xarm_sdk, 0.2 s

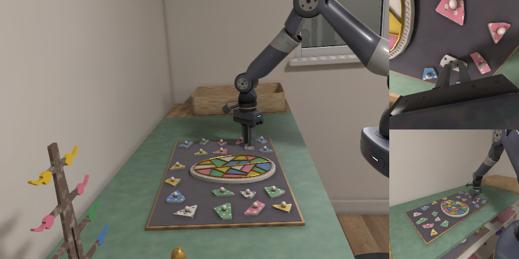R 519 -206 33, 0 0 -100, 65 -76 0, 23. Base. Camera 582 1128 484, 10 -95 -28, -99 -8 -8
arm.set_servo_cartesian([519.3, -205.7, 33.4, -180.0, 0.0, 40.5])
arm.set_gripper_position(178)
base.move(0.0, 0.0, 0.0)

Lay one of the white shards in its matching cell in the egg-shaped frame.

arm.set_servo_cartesian([519.0, -205.3, 31.7, -180.0, 0.0, 40.5])
arm.set_gripper_position(15)
